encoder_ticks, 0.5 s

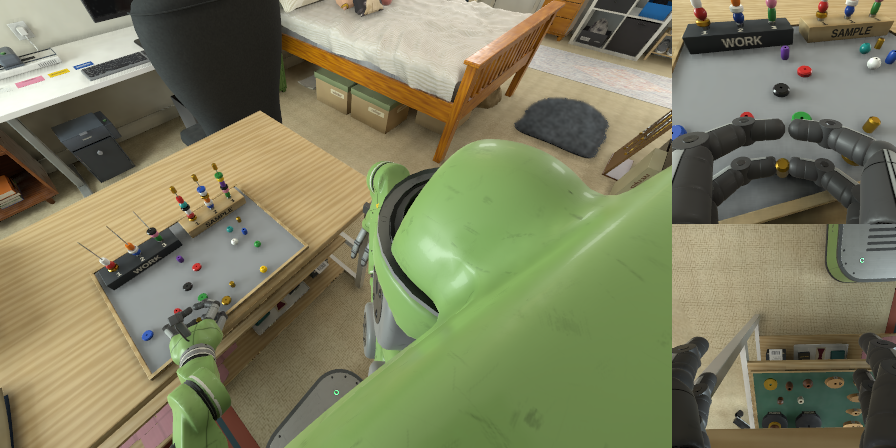R joints 51 -33 67 80 117 151 -23, 286 -449 -5, 0 0 -100, 1 100 0, 126, tips 18 -74 147, 18 74 147, -18 74 147, -18 -74 147. L joints -36 -38 31 111 141 57 -79, 468 12 31, 83 -23 -50, -27 -96 0, 2, tips 18 11 129, 18 -7 128, -18 -13 130, -18 11 130. Torso joints 631. Base. Camera 81 -55 669, 40 -44 -80, -74 -68 0
2625,1669,2812,2958,3383,3766,1788,126,18,-74,147,18,74,147,-18,74,147,-18,-74,147,1642,1620,2406,3313,3656,2702,1146,2,18,11,129,18,-7,128,-18,-13,130,-18,11,130,631,0,0,2048

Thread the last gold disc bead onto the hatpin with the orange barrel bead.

2625,1669,2812,2958,3383,3766,1788,126,18,-74,147,18,74,147,-18,74,147,-18,-74,147,1642,1620,2406,3314,3656,2703,1146,35,18,26,131,18,-26,131,-18,-27,130,-18,27,130,631,0,0,2048
